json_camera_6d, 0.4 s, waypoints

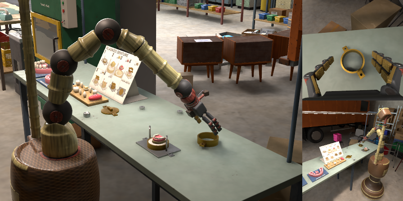R 277 127 2084, 49 65 58, 54 30 -79, 126. Base. Camera 1786, 0 -94 -35
{"arm": {"position": [0.277, 0.127, 2.084], "rotation": [0.688, -0.697, 0.201, 0.535, 0.301, -0.789], "gripper": 0.126}, "base": [0.000, 0.000, 0.000]}

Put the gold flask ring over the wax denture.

{"arm": {"position": [0.275, 0.171, 2.102], "rotation": [0.681, -0.705, 0.196, 0.533, 0.294, -0.794], "gripper": 0.126}, "base": [0.000, 0.000, 0.000]}
